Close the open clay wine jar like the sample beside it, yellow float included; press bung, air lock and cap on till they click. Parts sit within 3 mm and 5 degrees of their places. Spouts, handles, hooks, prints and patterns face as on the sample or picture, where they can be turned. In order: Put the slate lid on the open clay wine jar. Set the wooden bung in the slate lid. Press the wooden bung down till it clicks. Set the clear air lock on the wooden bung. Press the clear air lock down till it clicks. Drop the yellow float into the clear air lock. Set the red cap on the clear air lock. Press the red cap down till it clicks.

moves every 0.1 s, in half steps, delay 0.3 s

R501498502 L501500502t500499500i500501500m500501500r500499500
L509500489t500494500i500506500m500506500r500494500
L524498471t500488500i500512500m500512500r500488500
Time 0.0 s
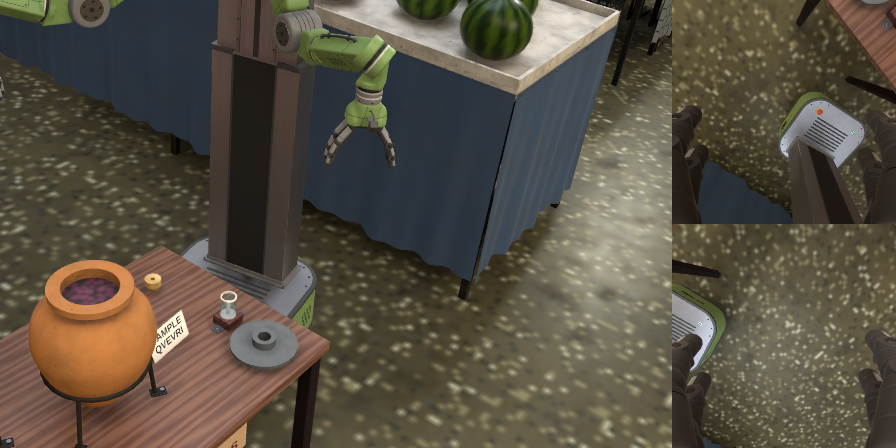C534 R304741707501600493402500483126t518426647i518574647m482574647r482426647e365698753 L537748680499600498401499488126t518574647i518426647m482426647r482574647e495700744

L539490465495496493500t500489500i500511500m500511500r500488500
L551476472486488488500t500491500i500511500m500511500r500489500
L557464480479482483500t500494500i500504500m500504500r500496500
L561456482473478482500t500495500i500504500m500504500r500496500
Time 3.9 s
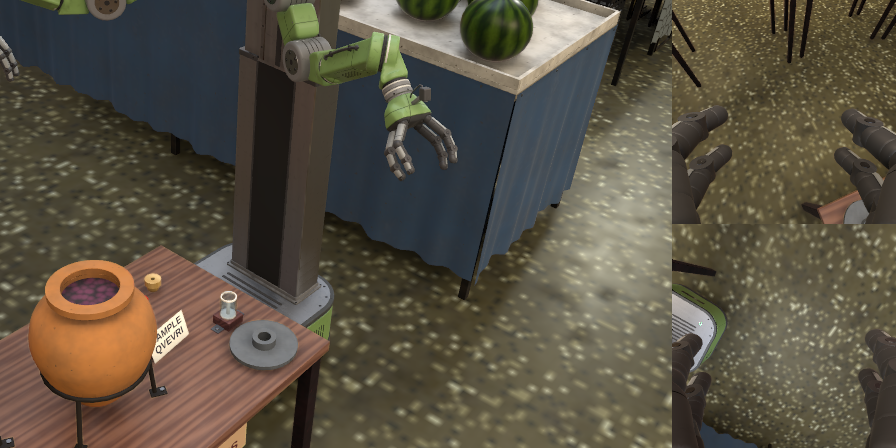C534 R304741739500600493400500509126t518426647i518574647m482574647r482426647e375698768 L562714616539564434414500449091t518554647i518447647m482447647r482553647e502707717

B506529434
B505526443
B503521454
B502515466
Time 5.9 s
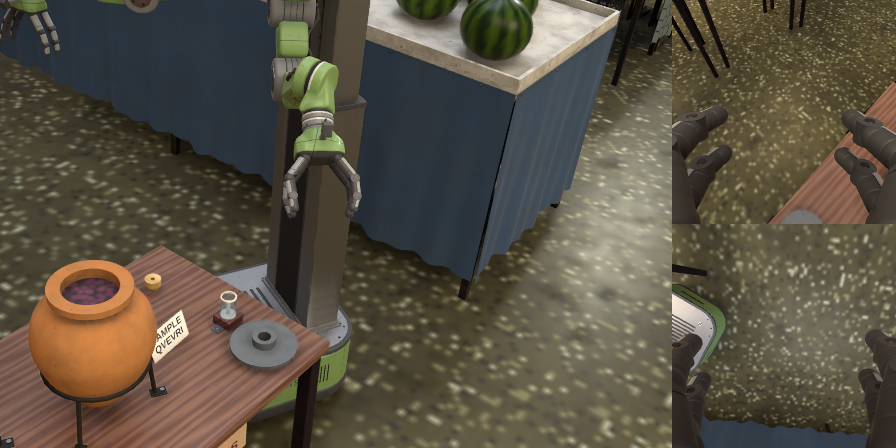C534 R318742784497600494411500545126t518426647i518574647m482574647r482426647e395698784 L513715574512564424401500485091t518554647i518447647m482447647r482553647e495707690

R501544502e500546500 L500544500e500546500
R501530502e498536501 L503530501e501538497
R503512501 Le501520497
hold
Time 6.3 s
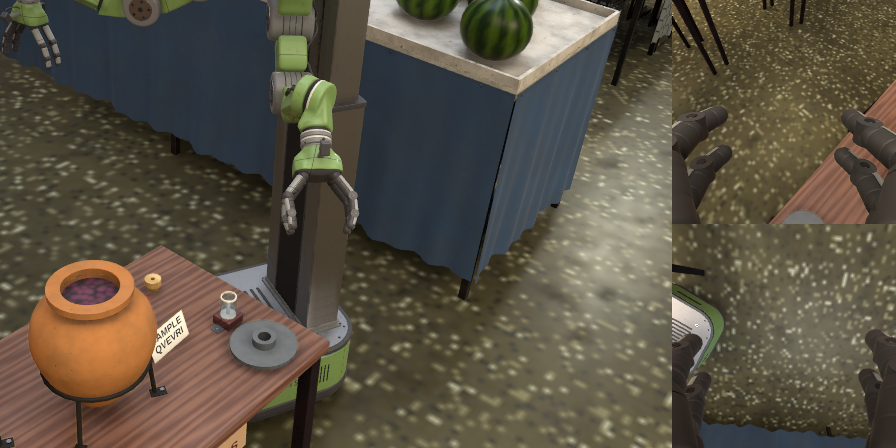C534 R318752784497600494411500545126t518426647i518574647m482574647r482426647e395707784 L512725574512564424401500485091t518554647i518447647m482447647r482553647e495715691

hold
hold
hold
L494526509506500501500
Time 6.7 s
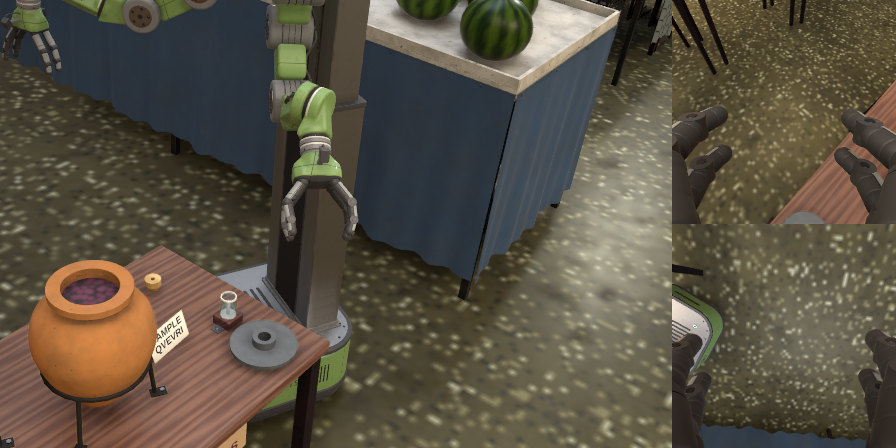C534 R318754784497600494411500545126t518426647i518574647m482574647r482426647e395711784 L513728574512564424401500485091t518554647i518447647m482447647r482553647e495720690

L488554518511500502500
L486578525517498503500
L486590525521498505500
L484598526523498506500
L483600524525498505500
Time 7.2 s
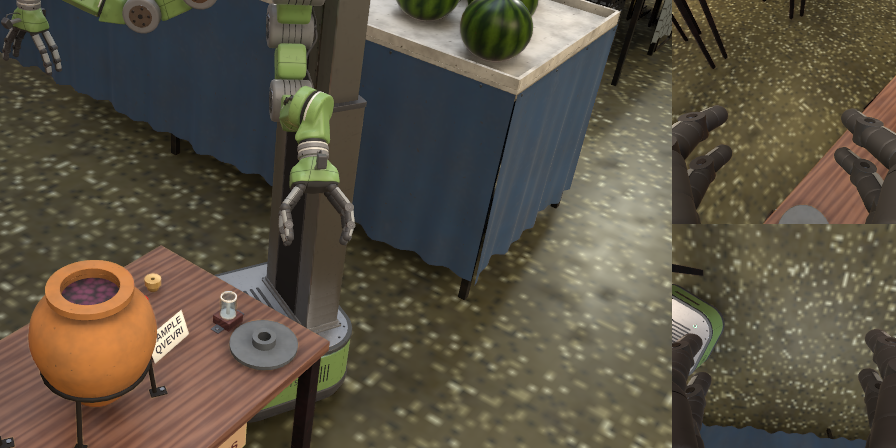C534 R319754784497600494411500545126t518426647i518574647m482574647r482426647e395711784 L511733576511567427401500485091t518554647i518447647m482447647r482553647e494721692

L484602523525496505500
L486600522525496505500
L484600523525496507500
L483600524525496507500
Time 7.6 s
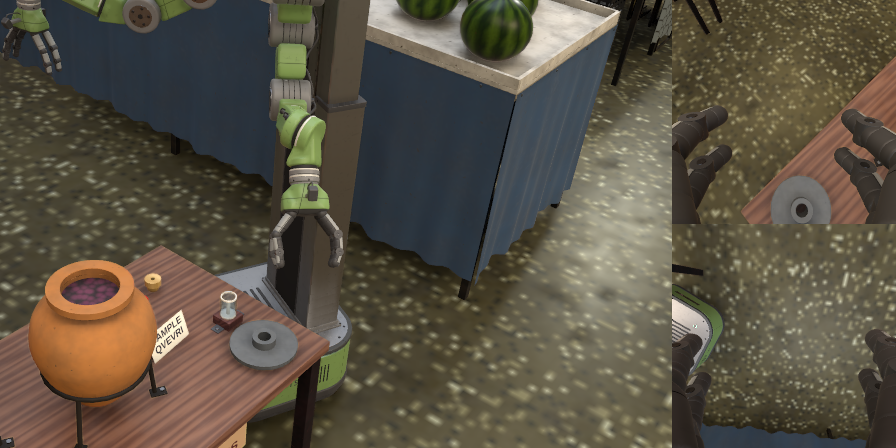C534 R319754784497600494411500545126t518426647i518574647m482574647r482426647e395711784 L508753581510578439401500483091t518554647i518447647m482447647r482553647e494722694

L482598527523496506500
L482596530523496506500
L480596534522494507500
L476594536521494505500
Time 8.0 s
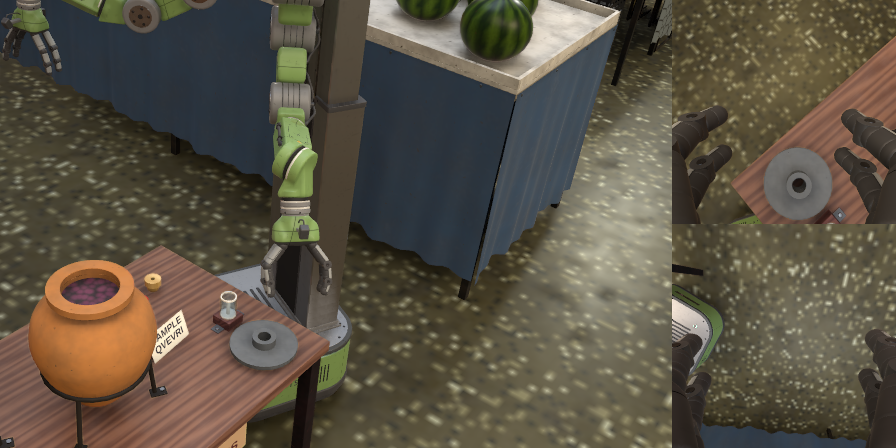C534 R319754784497600494411500545126t518426647i518574647m482574647r482426647e395711784 L504775586509588454402499480091t518554647i518447647m482447647r482553647e494723692

L473590541518496505500
L470586545515496504500
L469580551512496504500
L469568551509496503500
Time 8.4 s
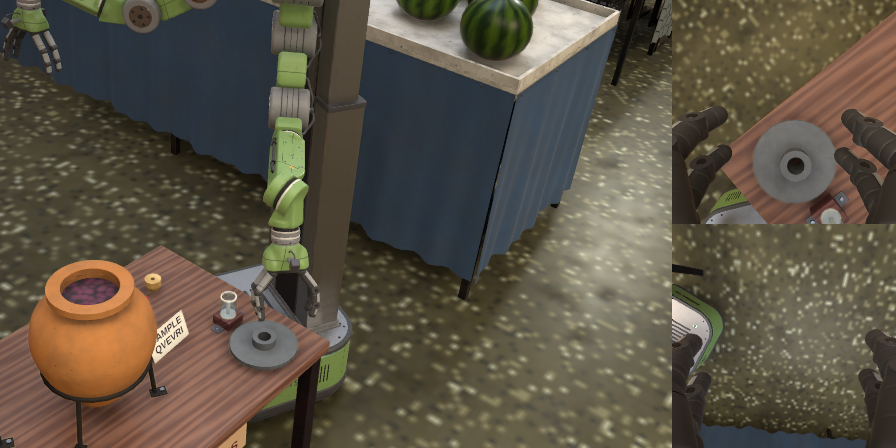C534 R319754784497600494411500545126t518426647i518574647m482574647r482426647e395711784 L500795593507595469403500476091t518554647i518447647m482447647r482553647e494725689

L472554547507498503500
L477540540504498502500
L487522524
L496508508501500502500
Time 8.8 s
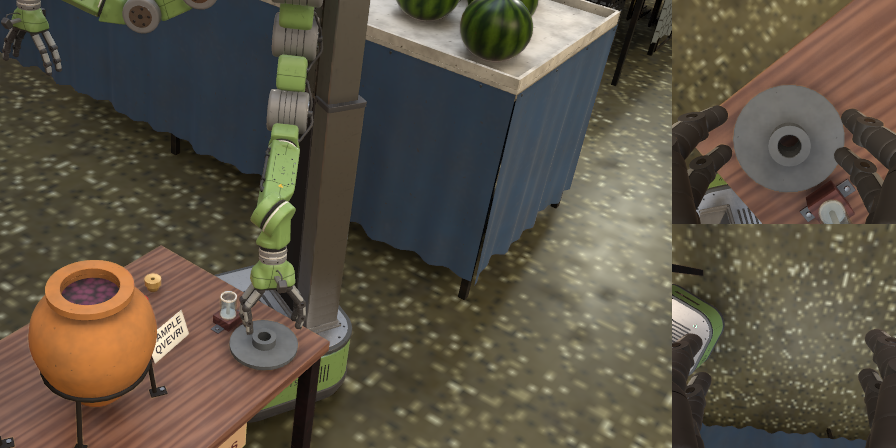C534 R319754784497600494411500545126t518426647i518574647m482574647r482426647e395711784 L493812604506597478404500473091t518554647i518447647m482447647r482553647e493727690

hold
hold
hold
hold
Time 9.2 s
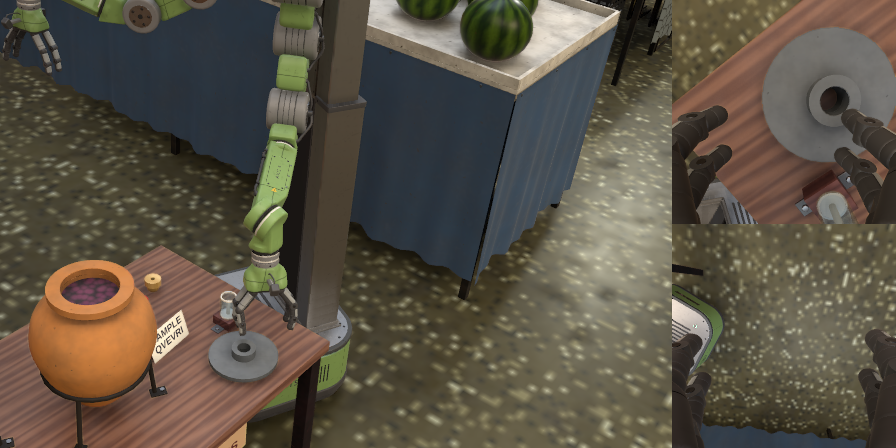C534 R319755784497600494411500545126t518426647i518574647m482574647r482426647e395711784 L490818609506598480404500472091t518554647i518447647m482447647r482553647e493728692

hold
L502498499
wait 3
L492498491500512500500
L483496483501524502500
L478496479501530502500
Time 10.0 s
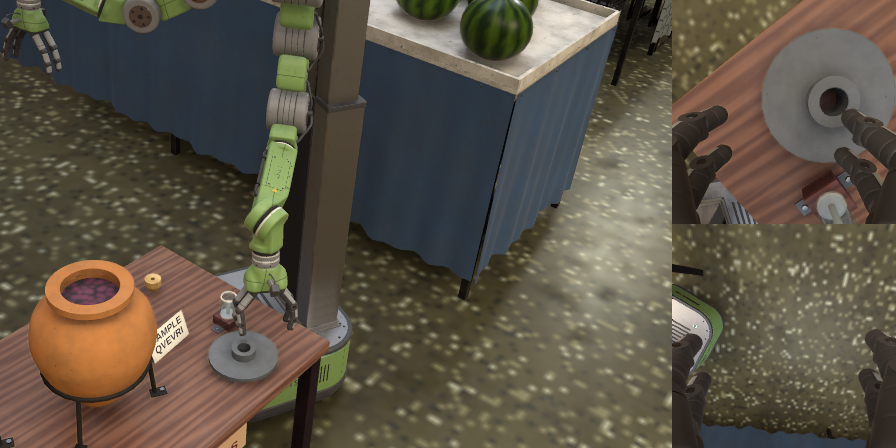C534 R319755784497600494411500545126t518426647i518574647m482574647r482426647e395711784 L490817609505598481404500472091t518554647i518447647m482447647r482553647e493728692

L479500480500530500500
L481502479497530499500
L480506478497530499500
L477504474498528501500
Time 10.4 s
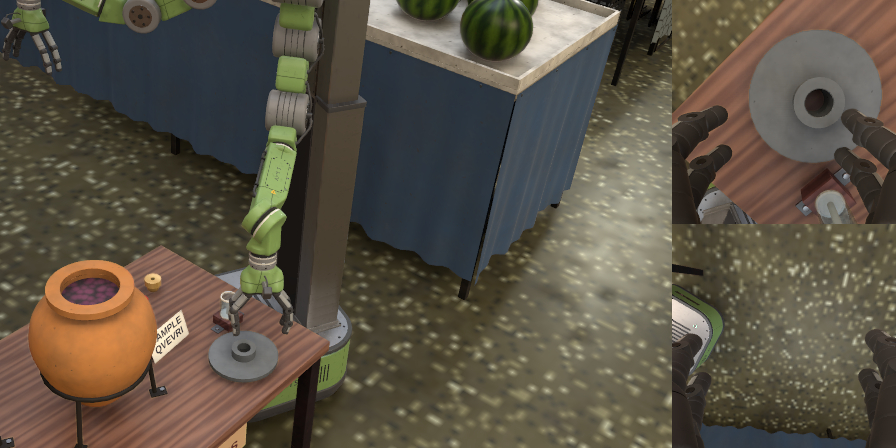C534 R319755784497600494411500545126t518426647i518574647m482574647r482426647e395711784 L487817606502598481401500486091t518554647i518447647m482447647r482553647e493728689

L476504473498526501500
L486502483500516500500
L495500493
hold
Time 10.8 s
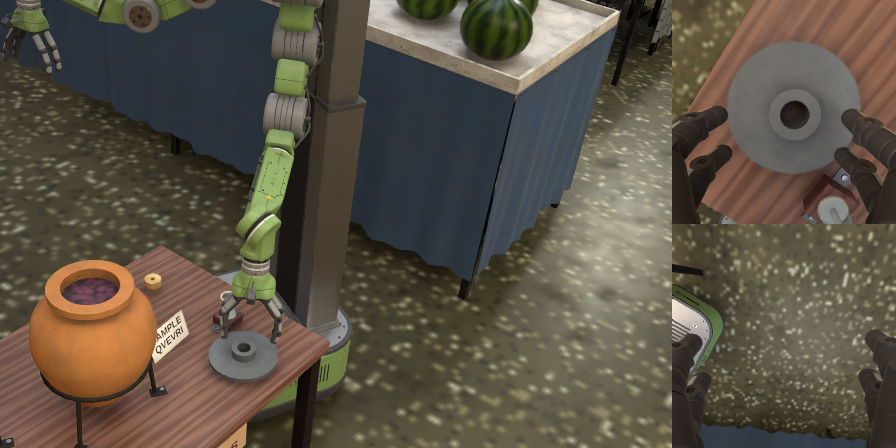C534 R319755784497600494411500545126t518426647i518574647m482574647r482426647e395711784 L482818601499598479400500507091t518554647i518447647m482447647r482553647e492728685

hold
hold
hold
L500518500t500493500i500505500m500505500r500496500
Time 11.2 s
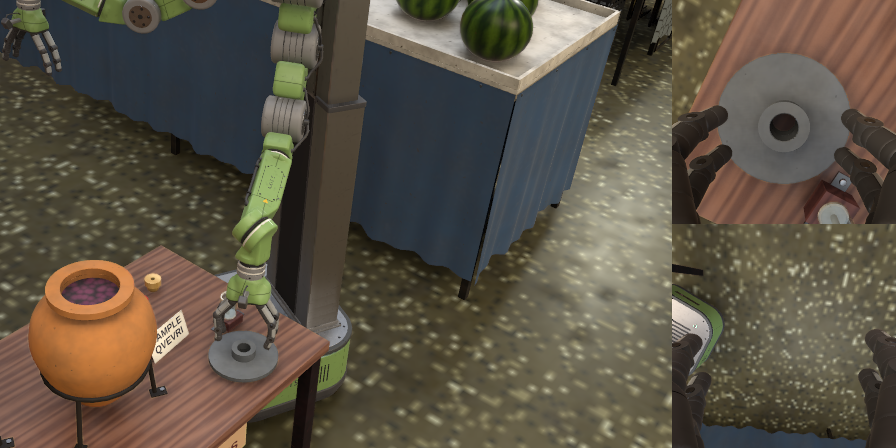C534 R319755784497600494411500545126t518426647i518574647m482574647r482426647e395711784 L479818599497598480401500514091t518554647i518447647m482447647r482553647e492728682

L500536500t500487500i500510500m500510500r500490500
L501540502i500511500m500511500r500489500
L502532499499500503500i500511500m500511500r500489500
L503522501t500497500i500512500m500512500r500489500
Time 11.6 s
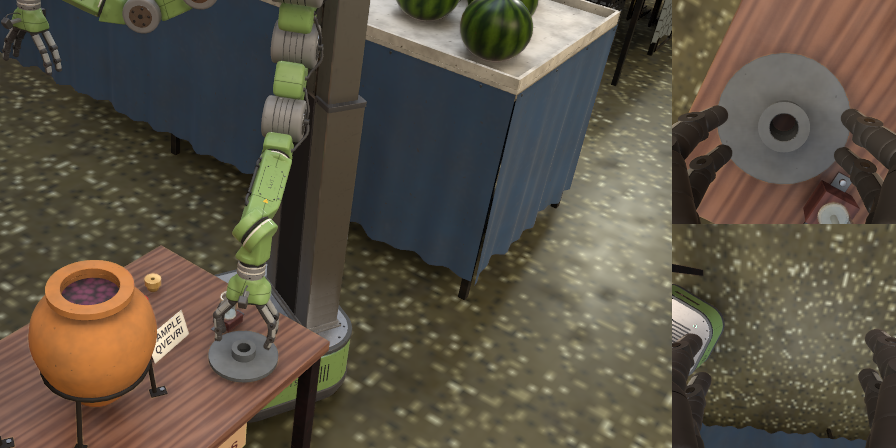C534 R319754784497600494411500545126t518426647i518574647m482574647r482426647e395711784 L479819599497598479401500514089t518552647i518447647m482447647r482553647e492728682

L502514503t500497500i500512500m500512500r500488500
Lt500494500i500512500m500512500r500488500
L501502502t500489500i500512500m500512500r500488500
Lt500488500i500506500m500511500r500493500
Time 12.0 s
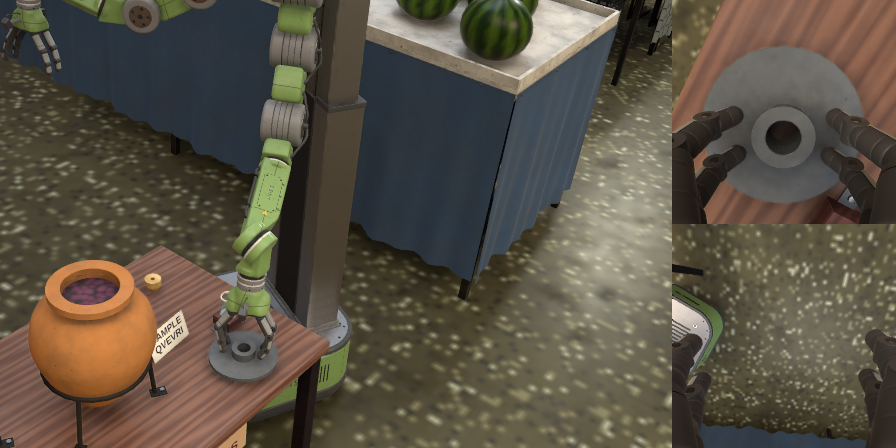C534 R319754784497600494411500545126t518426647i518574647m482574647r482426647e395711784 L479827599496598480401499514064t518541647i518461647m482461647r482539647e491728679

Lt500487500i500506500m500506500r500494500
L500502500500500500500t500497499i500507498m500507498r500492498
Lt500487495i500525491m500524491r500474491
L501502502t500474488i500542479m500542479r500458479
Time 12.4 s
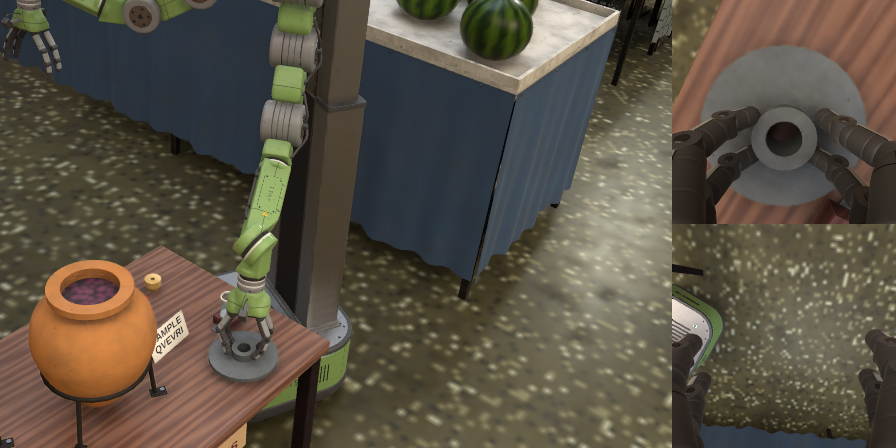C534 R319754784497600494411500545126t518426647i518574647m482574647r482426647e395711784 L480827599496598480401499514041t518530647i518473647m482473647r482528647e491728678

L501500502t500467483i500550469m500549470r500449469
L501496502
L501490502i500548470m500547471
L502480499t499469485
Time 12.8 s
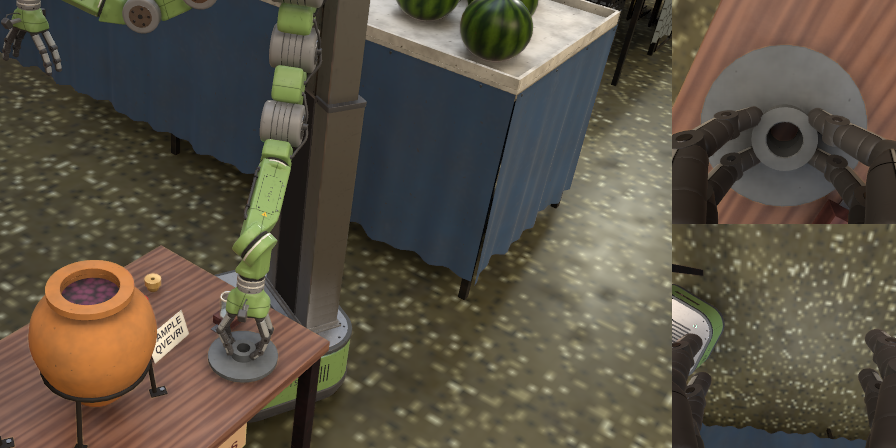C534 R319755784497600494411500545126t518426647i518574647m482574647r482426647e395711784 L479827599497598480401499514034t519525646i518476647m482475646r482526647e491728678

L502470499
L501456497
L501444502e502500520
L502436499e502500520
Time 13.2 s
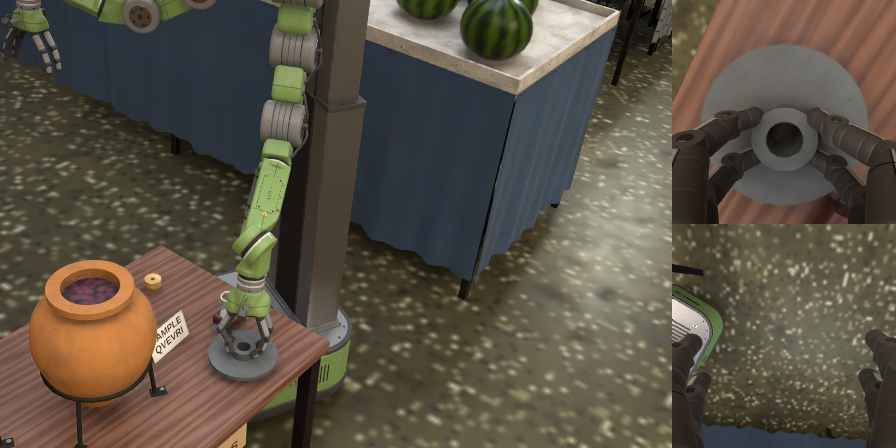C534 R319754783497600494411500545126t518426647i518574647m482574647r482426647e395711784 L479827599497598480401499514032t519524645i518476646m482476646r482526646e491728679

L502438499
L502458499
hold
L501494502
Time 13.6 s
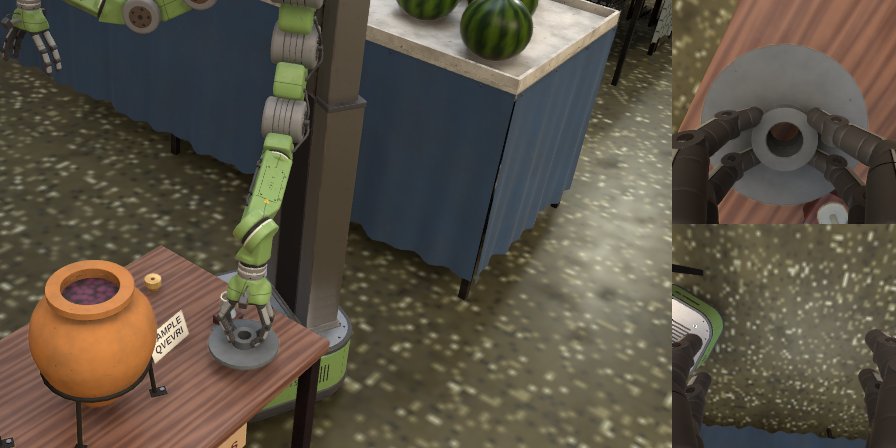C534 R319754784497600494411500545126t518426647i518574647m482574647r482426647e395712784 L479817599497598480401499514032t519524645i518476646m482476646r482526646e492728683

hold
L499490498
L491470487500504500500
L481446472500510500500
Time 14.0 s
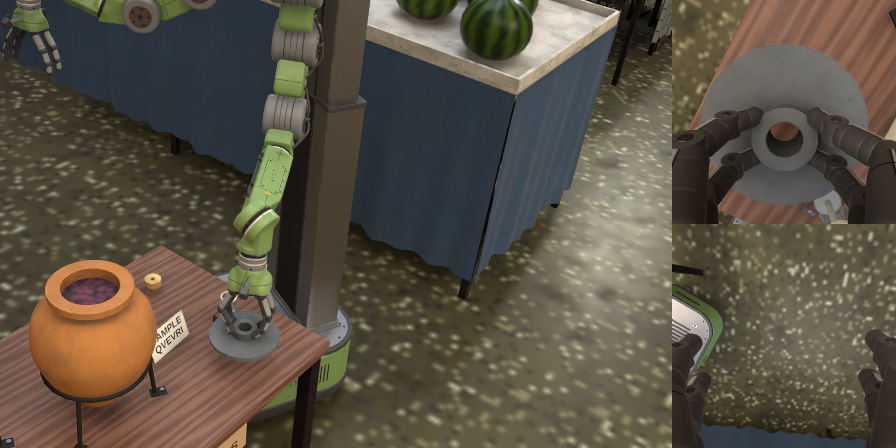C534 R319754784497600494411500545126t518426647i518574647m482574647r482426647e395712784 L480812599497598480401499514032t519524645i518476646m482476646r482526646e492728684

L472424456498512501500
L470412450498514501500
L472404446500514500500
L475402449500514500500
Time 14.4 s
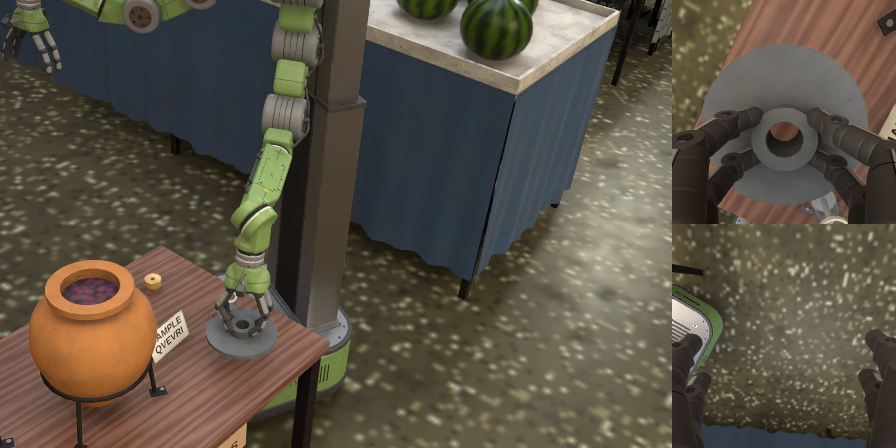C534 R319754784497600494411500545126t518426647i518574647m482574647r482426647e395712784 L477808596496598480401500517032t519524645i518476646m482476646r482526646e492727682

L476400448500512500500
L477400450500510500500
L479400449500510500500
L479400449500510500500
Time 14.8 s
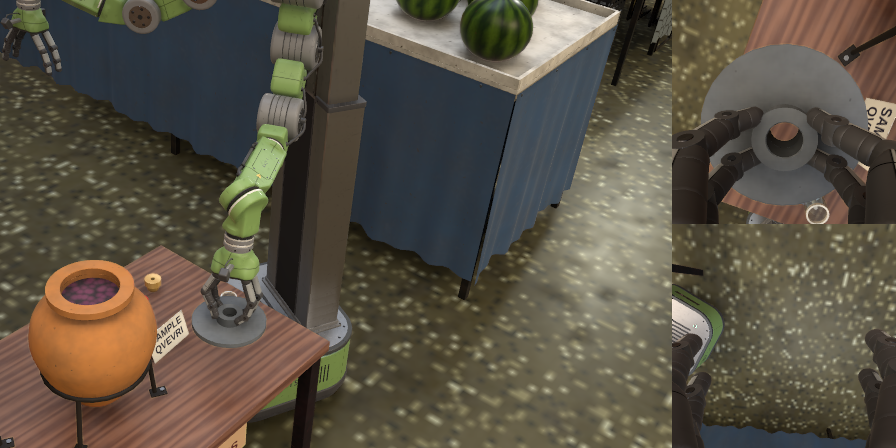C534 R319754783497600494411500545126t518426647i518574647m482574647r482426647e395712784 L471790585494598480404500527032t519524645i518476646m482476646r482526646e490722674

L476400448498510501500
L473402448498510501500
L470404446500510500500
L466406444500510500500
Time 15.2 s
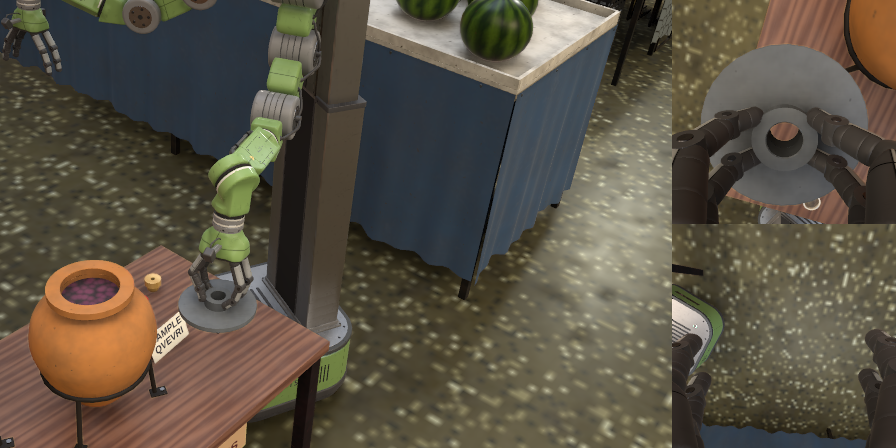C534 R319754783497600494411500545126t518426647i518574647m482574647r482426647e395712784 L466770575493598481406500534032t519524645i518476646m482476646r482526646e487715662

L457414442498512501500e473442429
Re497500499 L449426441498512501500e470446428
L438446443500512500500
L430464449498512501500
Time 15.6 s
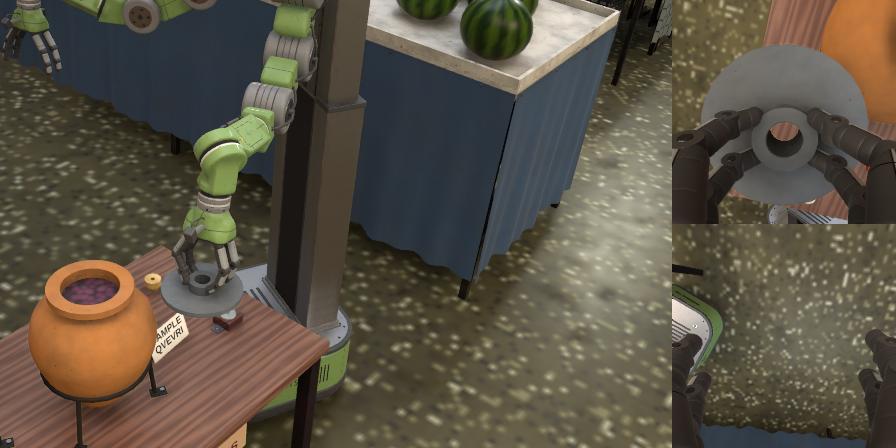C534 R319754783497600494411500545126t518426647i518574647m482574647r482426647e395712784 L459752563492598481409500541032t519524645i518476646m482476646r482526646e483703649

L435488462498512501500i501548469m501547471r501450469
L448500475498508501500
L470502489497504499500
hold
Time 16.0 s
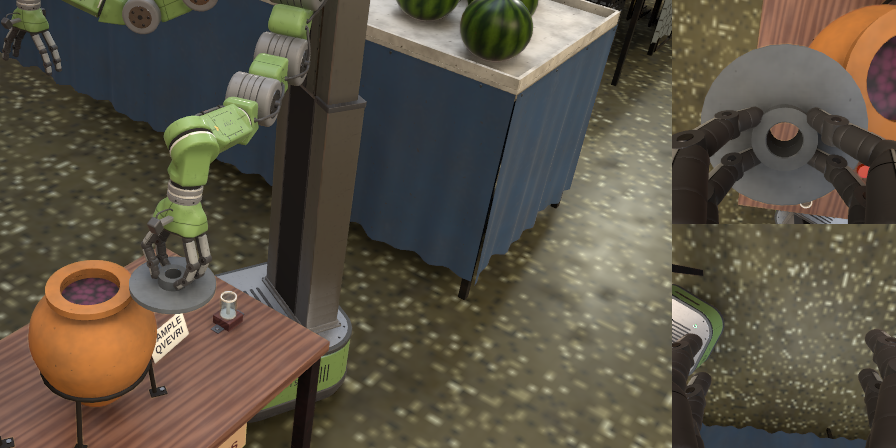C534 R319754783497600494411500545126t518426647i518574647m482574647r482426647e395712784 L446742551490598483413499549032t519524645i518476646m482476646r482526646e475692635

hold
hold
hold
hold
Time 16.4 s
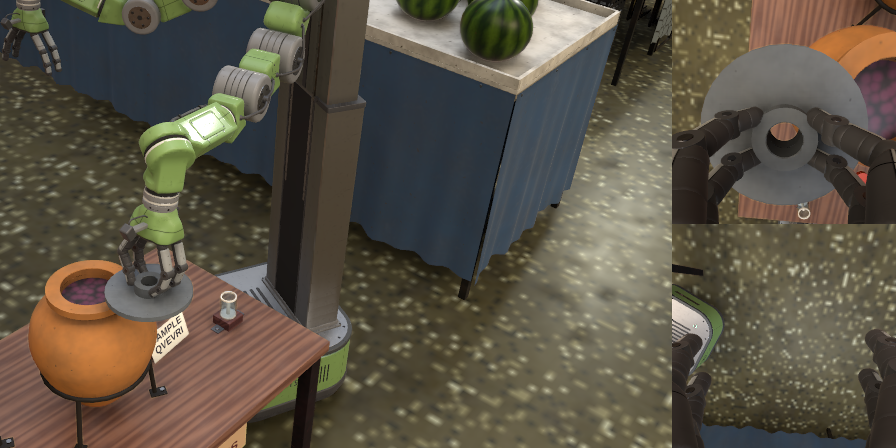C534 R318754783497600494411500545126t518426647i518574647m482574647r482426647e395712784 L439743547490598483415500552032t519524645i518476646m482476646r482526646e471688631

L499492506i501548469m501547471r501450469
Li501548469m501547471r501450469
Li501548469m501547471r501450469
Li501548469m501547471r501450469
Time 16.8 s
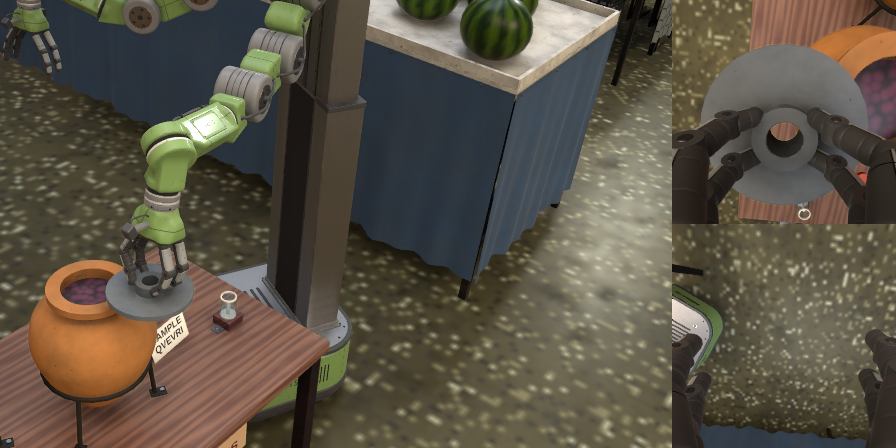C534 R319754783497600494411500545126t518426647i518574647m482574647r482426647e395712784 L439743547489598482415500552032t519524645i518476646m482476646r482526646e471689631

Li501548469m501547471r501450469
Li501548469m501547471r501450469
L487492509i501548469m501547471r501450469
L463492516i501548469m501547471r501450469
L439492525i501548469m501547471r501450469
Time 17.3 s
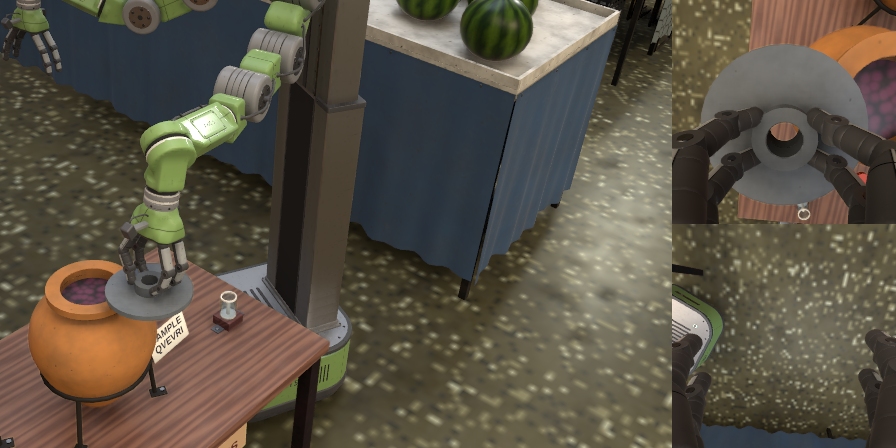C534 R319754783497600494411500545126t518426647i518574647m482574647r482426647e395712784 L439743547489598482415500552032t519524645i518476646m482476646r482526646e471689631

L424494531t499470486i501548469m501547471r501450469
L417496531i501548469m502547471r501450469
L418502530i502548469m502547471r502450469
L433508527501502502500i502548469m502547471r502450469
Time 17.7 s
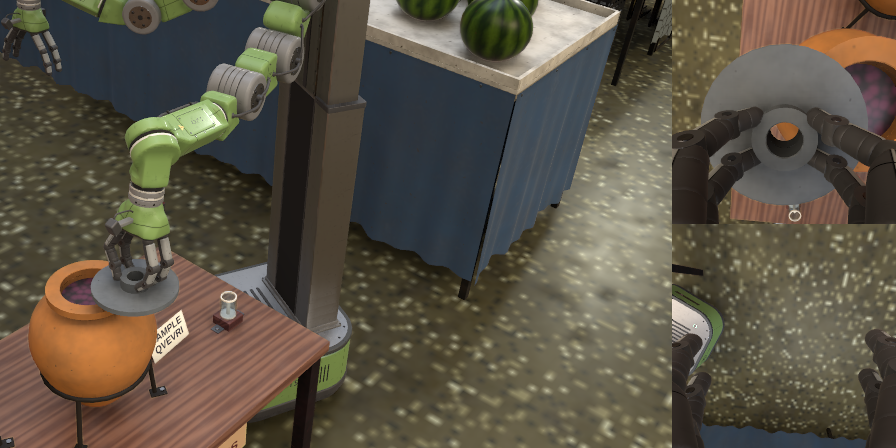C534 R319754783497600494411500545126t518426647i518574647m482574647r482426647e395712784 L430743550489598482415500552032t519524645i518476646m482476646r482526646e468688632

L452512521i502548469m502547471r502450469
L471514515i502548469m502547471r502450469
L489516508i502548469m502547471r502450469
L498514504498500501500i502548469m502547471r502450469
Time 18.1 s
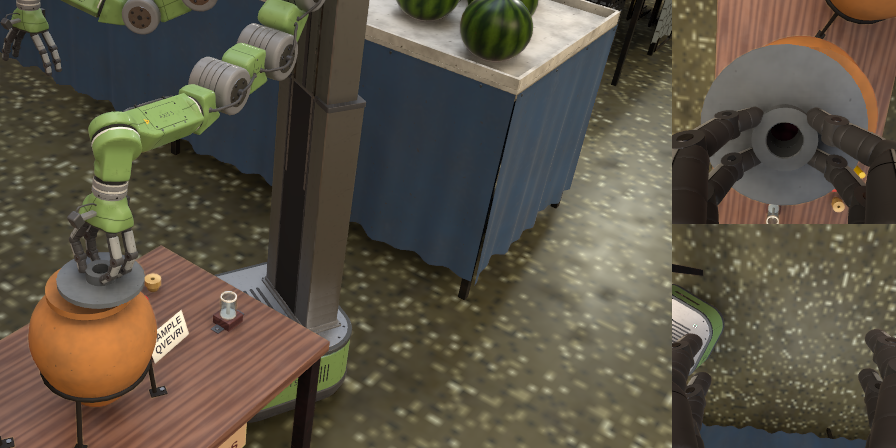C534 R318755783497600494411500545126t518426647i518574647m482574647r482426647e395712784 L414745555489598483415500552032t519525645i518476646m482476646r482526646e460687634

R502498503 L502512503i502548470m502547472r502450470
L503516505i502548470m502547472r502450469
L505520504i502547470m502546472r502450469
L505526504i502547471m502546473r502450470
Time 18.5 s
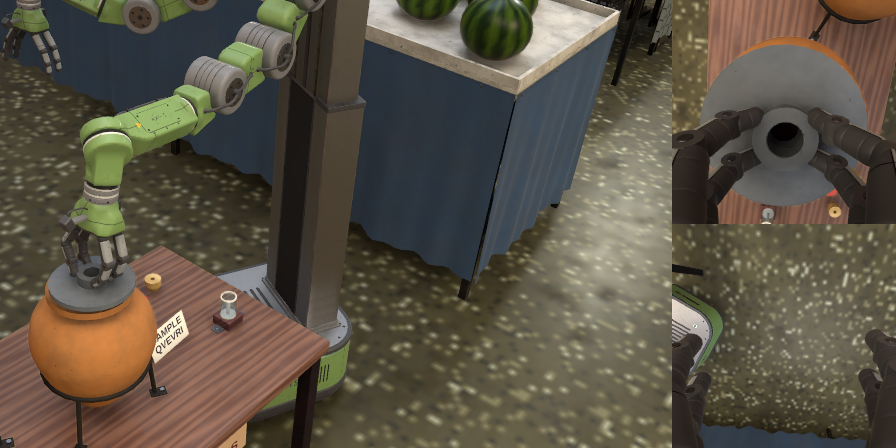C534 R319754784497600494411500545126t518426647i518574647m482574647r482426647e395712784 L411748556489598482415500553032t519525645i518477646m482476646r482526646e458687634

L507532503i502546471m502546473r502450469
L509532503t499467484i500546472r500450470
hold
L508534502
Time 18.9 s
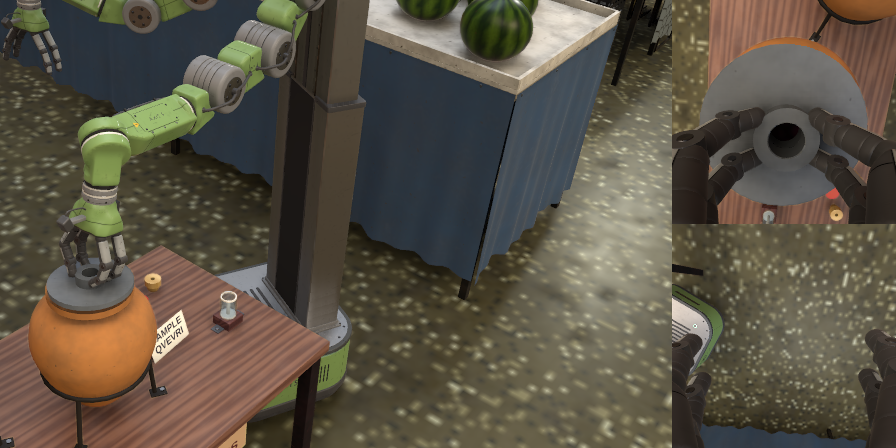C534 R318755784497600493411500545126t518426647i518574647m482574647r482426647e395712784 L410749557490598481415501553032t519526646i518477645m482477645r482527646e457687634

hold
hold
L509512503
L509492503
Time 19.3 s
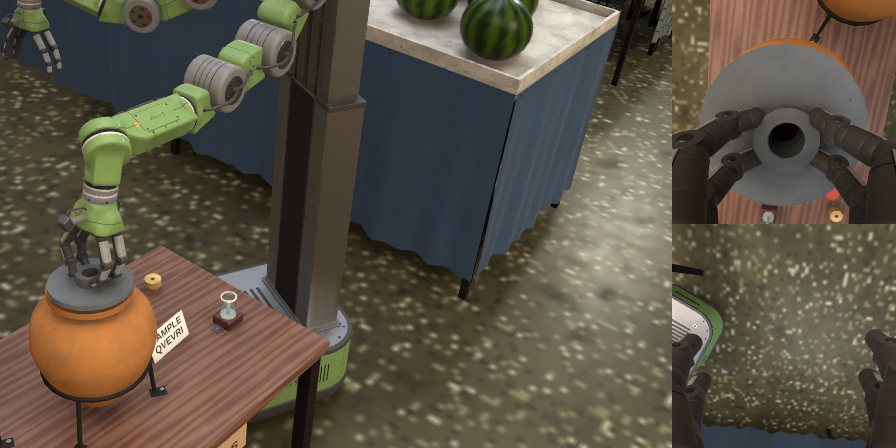C534 R319755784497600493411500545126t518426647i518574647m482574647r482426647e395712784 L410749557489597480415501552032t519526646i518478645m482477645r482527646e457687634

L508470502
L510452500
L508454502t499468484m500547471
hold
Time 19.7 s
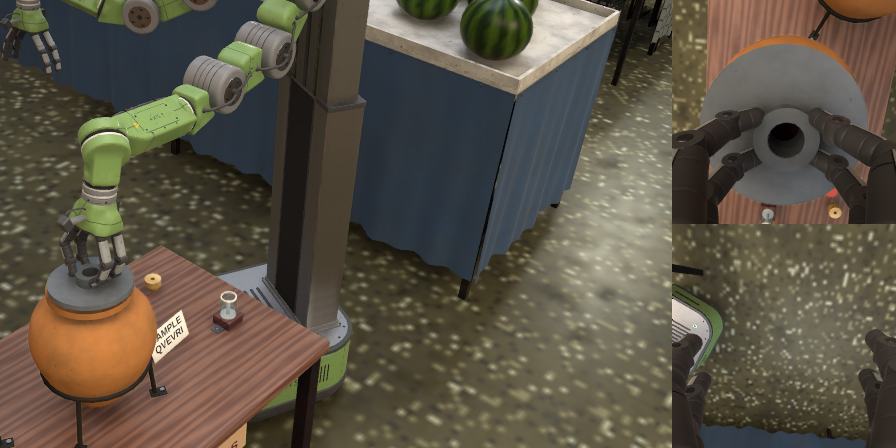C534 R318755783497600494411500545126t518426647i518574647m482574647r482426647e395712784 L410749557490598482415500553032t519526646i518477645m482477645r482527646e457687634

hold
hold
L499494503
hold
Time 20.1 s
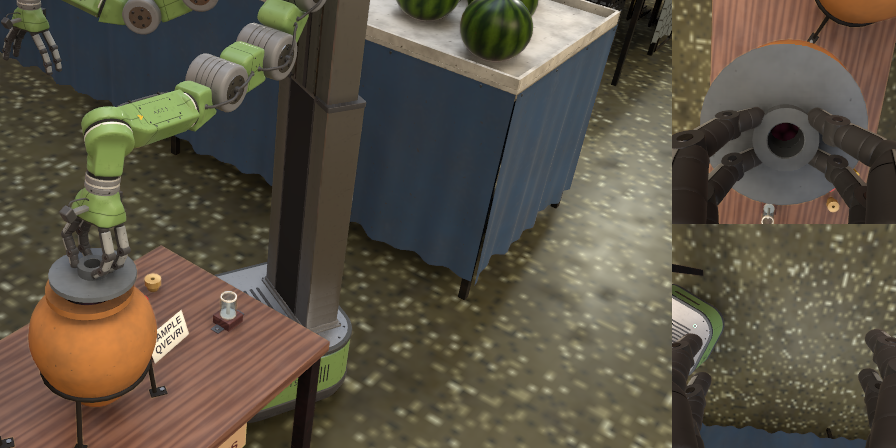C534 R319754784497600494411500545126t518426647i518574647m482574647r482426647e395712784 L412743556489598482415500552032t519525645i518477645m482477646r482526646e458685634

L499494506
L495496506
L491502508
L493510507
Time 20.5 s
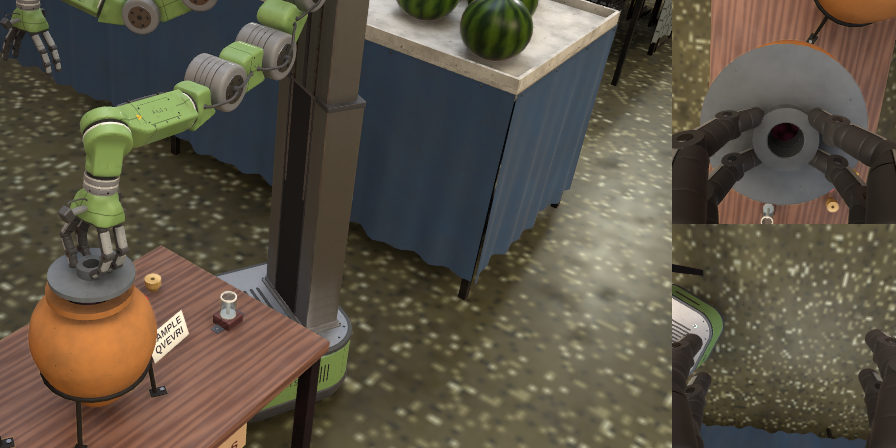C534 R318754783497600494411500545126t518426647i518574647m482574647r482426647e395712784 L411744556489598482415500552032t519525645i518477645m482477646r482526646e458685634

L497514507
L501510504
L502506503
L502506503
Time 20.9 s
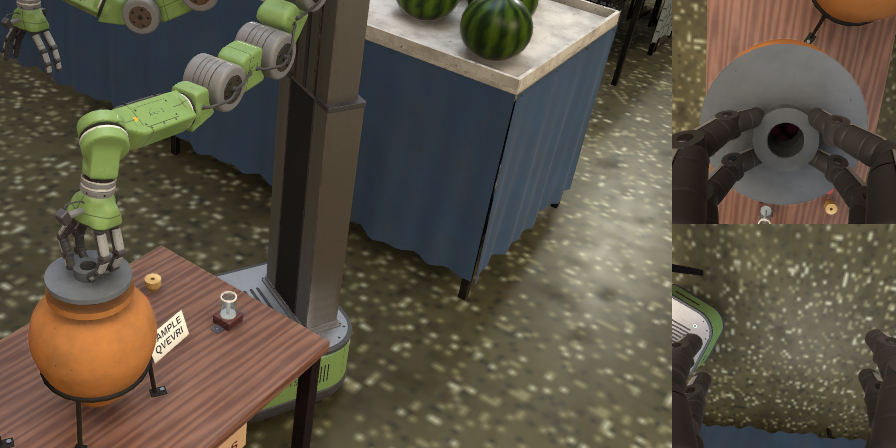C534 R319754784497600494411500545126t518426647i518574647m482574647r482426647e395712784 L409746557489598482415500553032t519525645i518477645m482477646r482526646e457685635

L502506503
L502508503
L502508503
L501508504500498500500
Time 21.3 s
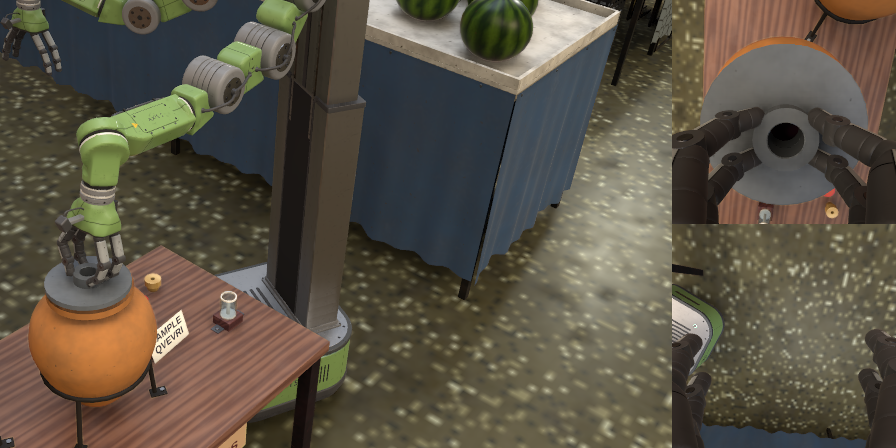C534 R319754783497600494411500545126t518426647i518574647m482574647r482426647e395712784 L409749557489598482415500552032t519525645i518477645m482477646r482526646e457687635

hold
L501502502
hold
L503506501t500483494i500527489m500527489r500472490
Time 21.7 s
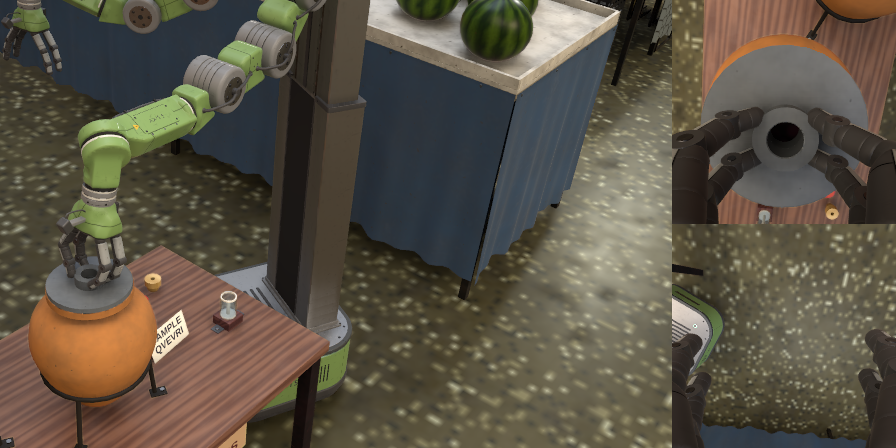C534 R319754784497600494411500545126t518426647i518574647m482574647r482426647e395712784 L409750557489598482415499552033t519525645i518477646m482476645r482526646e457687634

Lt500501500i500501500m500501500r500499500
Li500499500m500499500r500501500
Lt500501500i500499500m500499500r500501500
Lt500501500i500499500m500499500r500501500
